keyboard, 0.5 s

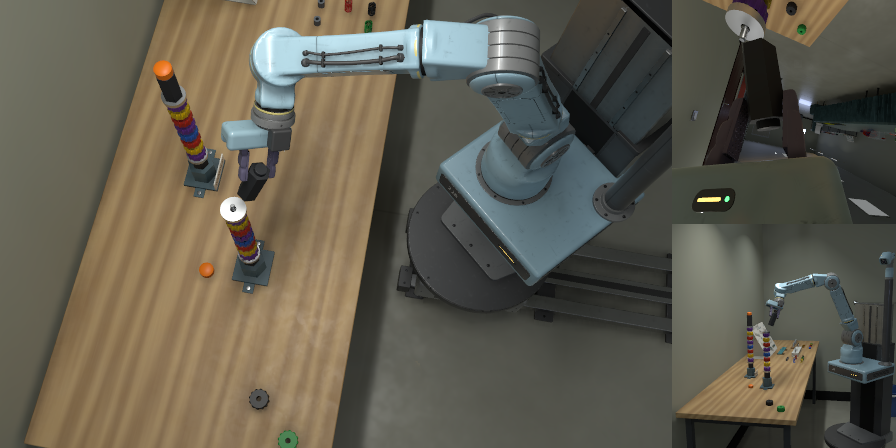R -103 1061 480, -14 81 -58, 90 35 27, 36. Base. Camera 2211, 1 94 34, 100 -1 0

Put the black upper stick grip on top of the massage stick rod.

> a54 r5 s23 e27 l17 x14
